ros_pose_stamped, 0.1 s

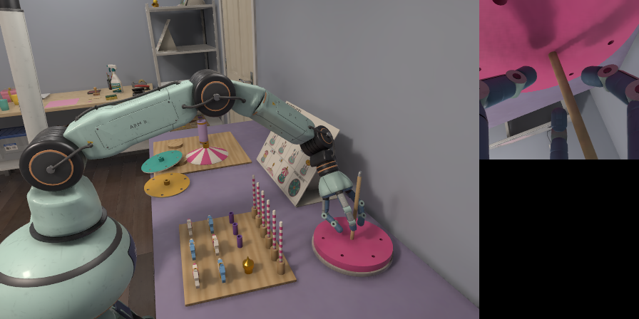R 633 -261 81, -2 -64 -77, 48 -68 56, 50, tips 0 -33 147, 28 17 147, -28 16 147. Base. Camera 73 -746 616, 40 82 -42, 89 -46 -5
pose: {position: {x: 0.6333, y: -0.2614, z: 0.0814}, orientation: {x: 0.911, y: 0.232, z: -0.094, w: 0.329}}
gripper: {position: 0.0497}
thumb: {thumb_x: 0.0000, thumb_y: -0.0331, thumb_z: 0.1467}
index: {index_x: 0.0283, index_y: 0.0165, index_z: 0.1467}
middle: {middle_x: -0.0284, middle_y: 0.0164, middle_z: 0.1466}
base: {forward: 0.0000, left: 0.0000, turn_left: 0.000}

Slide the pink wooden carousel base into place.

pose: {position: {x: 0.6329, y: -0.2670, z: 0.0784}, orientation: {x: 0.910, y: 0.232, z: -0.093, w: 0.330}}
gripper: {position: 0.0496}
thumb: {thumb_x: 0.0000, thumb_y: -0.0326, thumb_z: 0.1469}
index: {index_x: 0.0290, index_y: 0.0160, index_z: 0.1464}
middle: {middle_x: -0.0285, middle_y: 0.0163, middle_z: 0.1465}
base: {forward: 0.0000, left: 0.0002, turn_left: 0.000}
